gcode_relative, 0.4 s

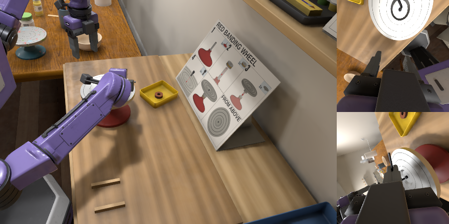R 531 90 979, -7 86 -50, 4 -50 -87, 4. L 401 164 1036, 0 0 -100, -65 -76 0, 60. Camera 678 -677 1551, 2 75 -67, 100 5 8

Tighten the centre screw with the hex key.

T1 G91 G1 X-0.2 Y-0.9 Z-6.2 A0.0 B0.0 C-2.2 S0.4
T2 G91 G1 X0.0 Y0.0 Z0.0 A0.0 B0.0 C0.0 S60.4
